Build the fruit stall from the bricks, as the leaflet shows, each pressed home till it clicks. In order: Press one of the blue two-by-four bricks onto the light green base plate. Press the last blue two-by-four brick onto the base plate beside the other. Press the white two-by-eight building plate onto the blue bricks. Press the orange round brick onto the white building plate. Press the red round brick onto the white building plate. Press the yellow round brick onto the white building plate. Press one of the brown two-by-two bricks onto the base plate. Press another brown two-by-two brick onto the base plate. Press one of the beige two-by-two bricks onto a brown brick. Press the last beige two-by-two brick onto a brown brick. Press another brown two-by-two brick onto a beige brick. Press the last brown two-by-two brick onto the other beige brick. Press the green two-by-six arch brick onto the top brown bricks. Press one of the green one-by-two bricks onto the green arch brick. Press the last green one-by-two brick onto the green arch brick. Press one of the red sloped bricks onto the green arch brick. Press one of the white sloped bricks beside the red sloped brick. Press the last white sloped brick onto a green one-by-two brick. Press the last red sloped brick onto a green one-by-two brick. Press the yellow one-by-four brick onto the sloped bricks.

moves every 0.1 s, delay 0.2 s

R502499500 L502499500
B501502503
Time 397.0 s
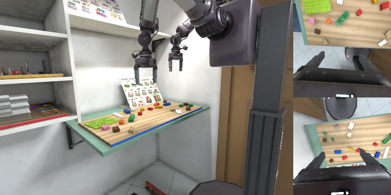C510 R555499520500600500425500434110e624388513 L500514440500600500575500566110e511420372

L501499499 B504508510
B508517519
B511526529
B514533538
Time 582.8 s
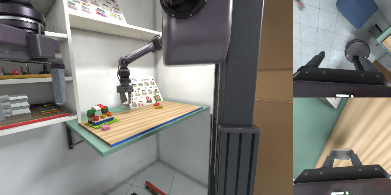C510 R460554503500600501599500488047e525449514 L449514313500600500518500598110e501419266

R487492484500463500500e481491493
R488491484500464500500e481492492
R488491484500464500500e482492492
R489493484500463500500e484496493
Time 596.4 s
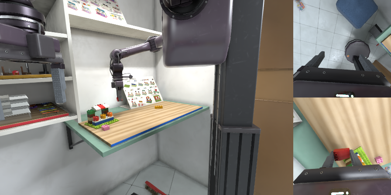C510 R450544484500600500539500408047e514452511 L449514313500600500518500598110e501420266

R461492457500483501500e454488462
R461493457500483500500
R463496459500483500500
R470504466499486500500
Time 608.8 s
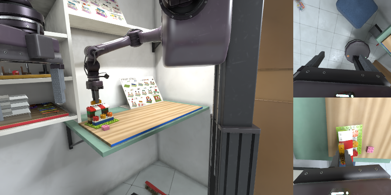C510 R422542462500600500578500437015e486445489 L449514312500600500518500598110e501420265

hold
hold
R502502500
R502504501500499501500
R502504501
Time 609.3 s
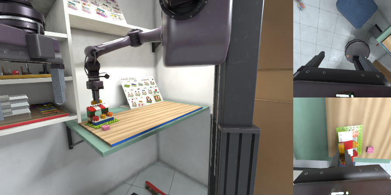C510 R422542462500600500578500437015e486445489 L449514312500600500518500598110e501420265

R502504501
R501507501
R502509500
R502509501
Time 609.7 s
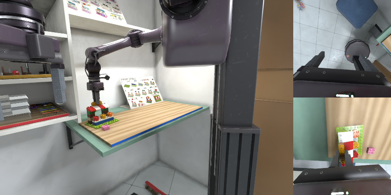C510 R422544462499600500578501438015e486446489 L449514312500600500518500598110e501420265

hold
hold
R502504501
R502501501500500500510
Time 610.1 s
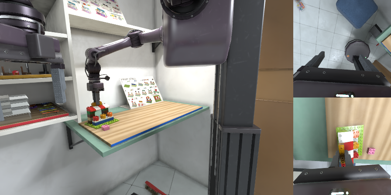C510 R422545462499600500578501438015e486447489 L449514312500600500518500598110e501420266

R502500501
hold
hold
hold
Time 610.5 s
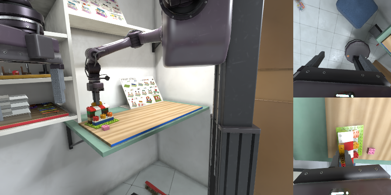C510 R422545462499600500578501438015e486447489 L449514312500600500518500598110e501420266

R501499500
R501497500
R501487500
R502477499499500500540
R508473493499500500540
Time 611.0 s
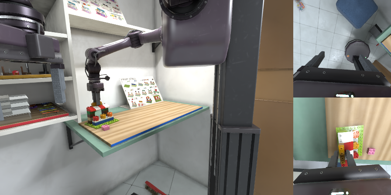C510 R422544463499600501578501438025e486446489 L449514312500600500518500598110e501420265

R515474486500500500540e503483501
R522477477500500500540e503478499
R526479470500500500540e503479498
R526483471500500499539e501482496
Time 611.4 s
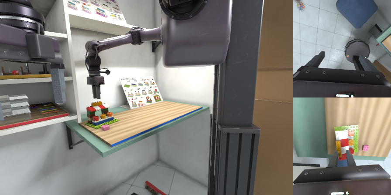C510 R425534459499600500578500438025e488441491 L449514313500600500518500598110e501420265

R523487475e500488496
R517496481
R511503489
R506503495
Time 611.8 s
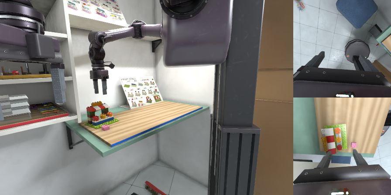C510 R437526445500600500578500438070e490433491 L449514312500600500518500598110e501420266

hold
hold
hold
hold
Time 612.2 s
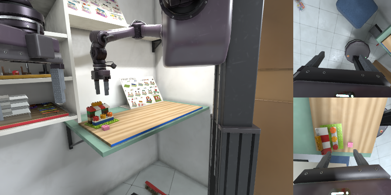C510 R438527443500600500578500438070e490433490 L449514312500600500518500598110e501420266

hold
R501500502
hold
hold
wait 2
